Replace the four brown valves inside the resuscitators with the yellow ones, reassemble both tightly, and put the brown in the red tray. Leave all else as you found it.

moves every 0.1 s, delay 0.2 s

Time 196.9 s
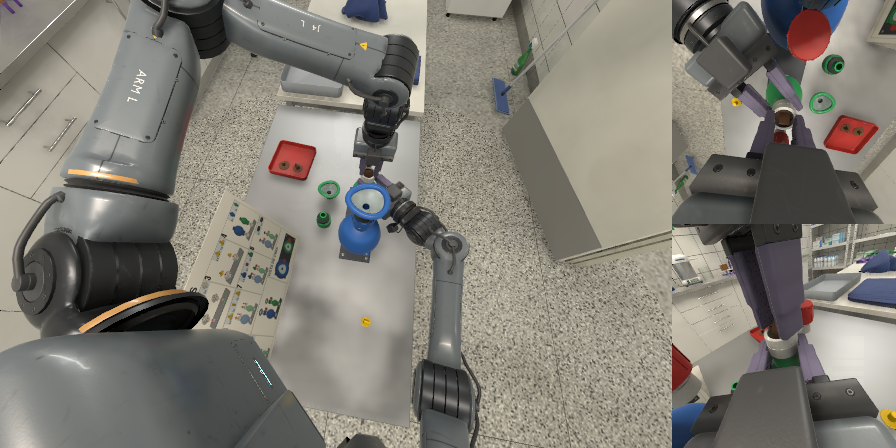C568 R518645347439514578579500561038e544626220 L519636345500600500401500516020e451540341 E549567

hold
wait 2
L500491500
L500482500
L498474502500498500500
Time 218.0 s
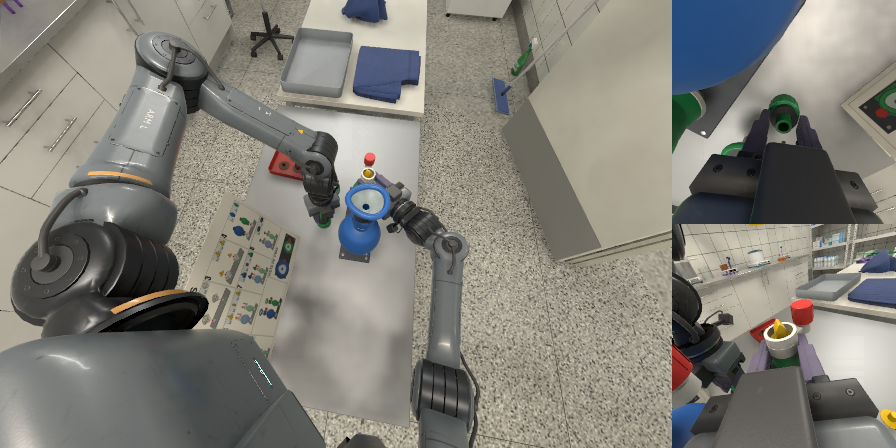C568 R518645347439514578579500561038e544626220 L487679331500600500407500464040e428568346 E549567

hold
hold
hold
hold
hold
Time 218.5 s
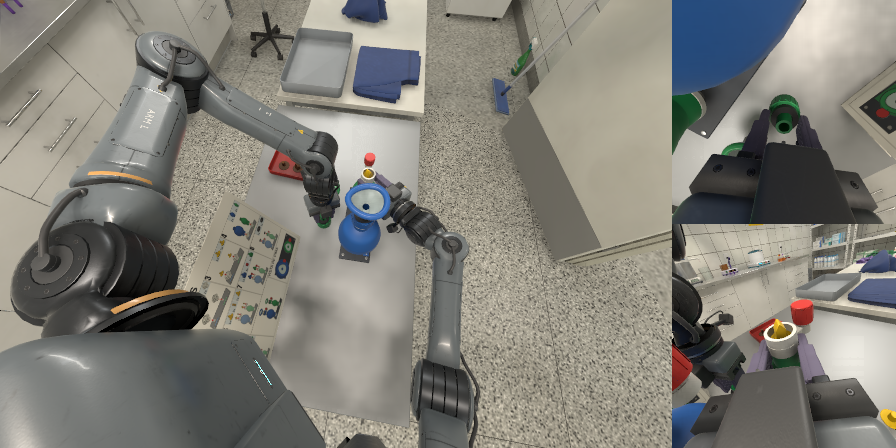C568 R518645347439514578579500561038e544626220 L487679331500600500407500464029e428568346 E549567

hold
hold
L500491500
L500482500500499500500
L501472501500494500500
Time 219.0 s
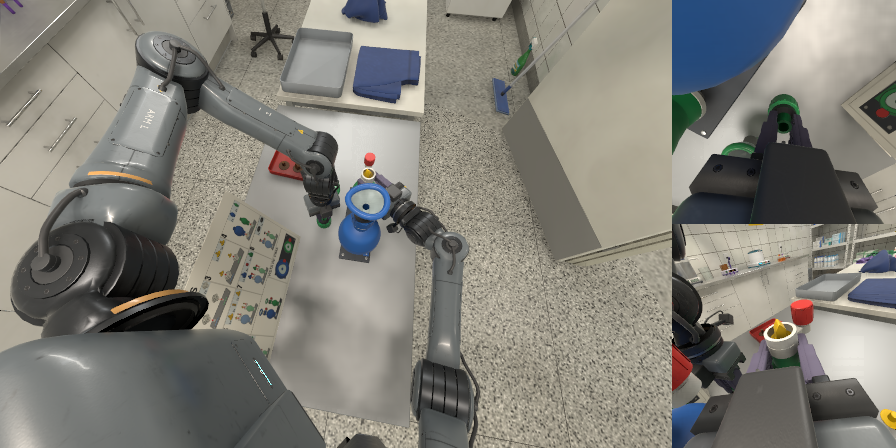C568 R518645347439514578579500561038e544626220 L487679331500600500407500464021e428568346 E549567

L502464502500487500500
L505456504500478500500e494481498
L509451507500469501500e497479499
L511450509500464501500e499480499
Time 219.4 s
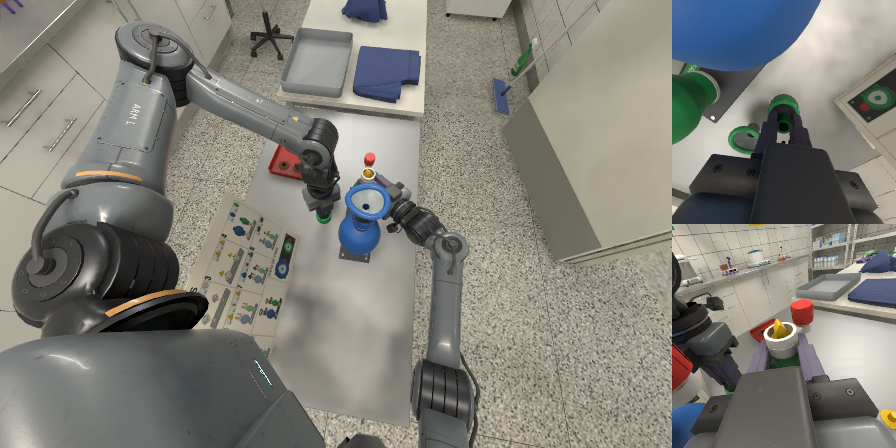C568 R518645347439514578579500561038e544626220 L487668331500600500411500455021e424564345 E549567

L513452509500463500500e502475498
L515453510500462500500e508467496
L516454511499461500500e511465494
L520456511499461500500e516466493
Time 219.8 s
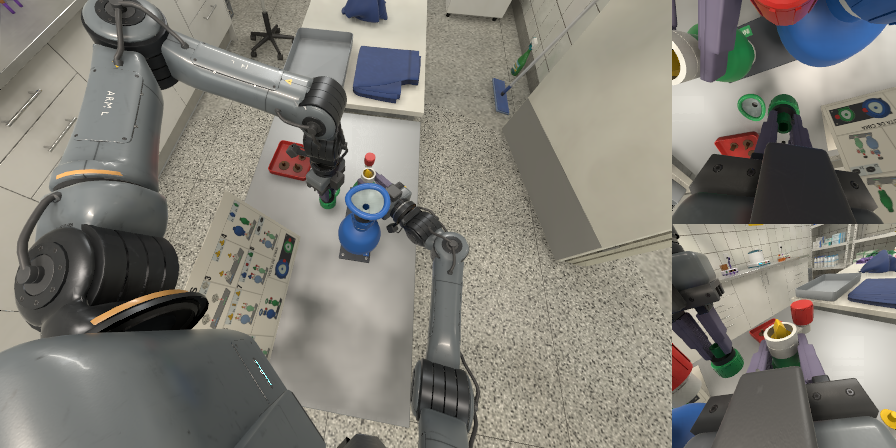C568 R518645347439514578579500561038e544626220 L492646334500600500445501417021e423554345 E549567

L523458511500461501500e519466492
L527460510500461501500e524470491
L531463510500463500500e527470489
L533470509500468500500e530475489
